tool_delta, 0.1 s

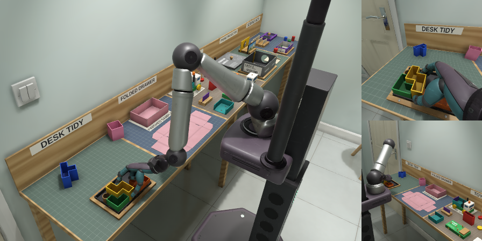R -175 865 758, -43 80 -42, -80 -12 59, 54, tips 15 9 124, 23 79 125, 7 78 125, -10 43 56, -22 41 51. Base. Camera 916, 2 58 81, 100 -4 0

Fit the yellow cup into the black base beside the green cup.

R494496510500500500485t501510500i500496500m500495499r500500500l500500500 B500500500
